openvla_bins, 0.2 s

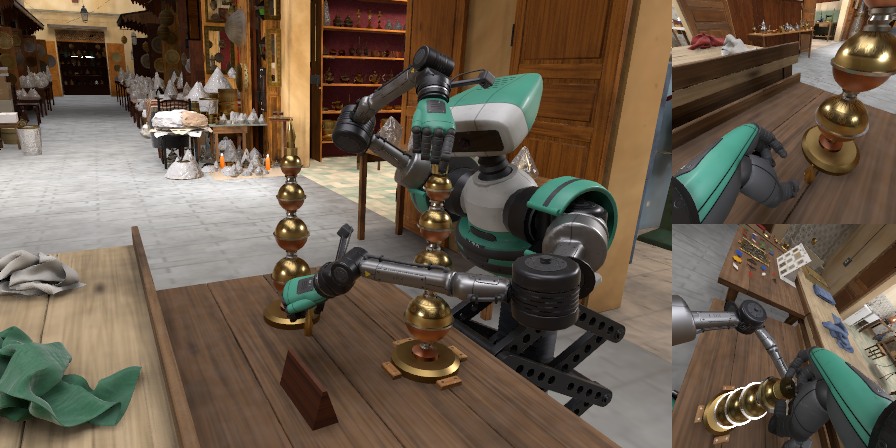R 192 -95 939, -2 96 29, -8 29 -95, 19, tips 17 23 106, 17 70 108, 6 44 64, -10 42 57, -22 41 51. L -67 184 1089, 4 63 78, 100 4 -9, 21, tips 15 -21 125, 15 -72 125, 6 -43 74, -10 -40 66, -21 -39 60. Base. Camera 578, 2 -96 -29

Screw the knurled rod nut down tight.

128 128 127 128 51 105 49 128 128 128 128 128 128 128 129 130 128 128 128 128 128 130 128 128 128 128 128 128 56 128 128 128 128 128 128 128 128 128 128 128 128 128 128 128 128 128 128
